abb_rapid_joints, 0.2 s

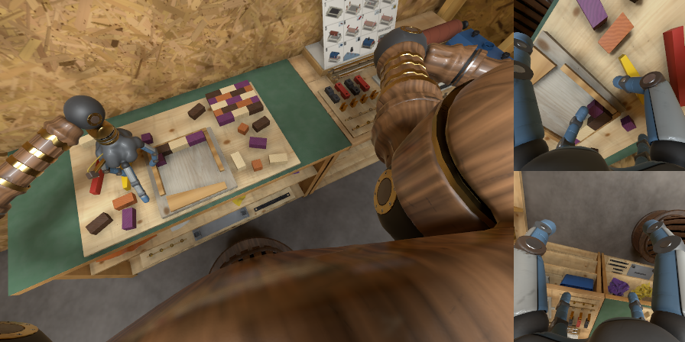R joints 34 74 90 119 104 97 -35, 70 -747 228, 0 0 -100, 46 89 0, 195, tips 0 -110 179, 109 0 179, 0 109 179, -109 0 179. L joints 59 63 -98 115 64 -97 -29, 570 242 115, -5 3 -100, -7 100 3, 74, tips 0 48 179, 137 0 164, 0 -46 179, -141 0 162. Torso joints 430. Base. Camera 92 -24 837, 39 -15 -91, -37 -93 0
T_ROB_R: MoveAbsJ [34.5,74.1,90.3,118.7,104.3,97.2,-35.2], vmax, fine, tool0;
T_ROB_R: g_MoveTo 195.4;
T_ROB_R: Set_thumb [0.0,-109.6,178.9];
T_ROB_R: Set_index [109.4,0.0,179.0];
T_ROB_R: Set_middle [0.0,109.4,179.0];
T_ROB_R: Set_ring [-109.4,0.0,179.0];
T_ROB_L: MoveAbsJ [58.9,63.5,-97.9,114.6,64.0,-96.8,-29.5], vmax, fine, tool0;
T_ROB_L: g_MoveTo 74.2;
T_ROB_L: Set_thumb [0.0,47.7,179.2];
T_ROB_L: Set_index [137.1,-0.4,164.1];
T_ROB_L: Set_middle [0.0,-46.2,179.2];
T_ROB_L: Set_ring [-141.2,0.0,161.6];
Set_torso [429.6];
Set_base [0.0,0.0,0.0];

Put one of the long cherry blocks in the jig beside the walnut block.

T_ROB_R: MoveAbsJ [34.4,74.1,90.3,118.5,104.3,97.1,-35.0], vmax, fine, tool0;
T_ROB_L: MoveAbsJ [66.4,63.8,-99.7,117.0,66.1,-97.4,-33.4], vmax, fine, tool0;
T_ROB_L: g_MoveTo 83.4;
T_ROB_L: Set_thumb [0.0,51.5,179.0];
T_ROB_L: Set_index [143.1,-0.4,159.8];
T_ROB_L: Set_middle [0.0,-51.0,179.2];
T_ROB_L: Set_ring [-144.4,0.0,158.7];
Set_base [-0.1,0.0,0.0];
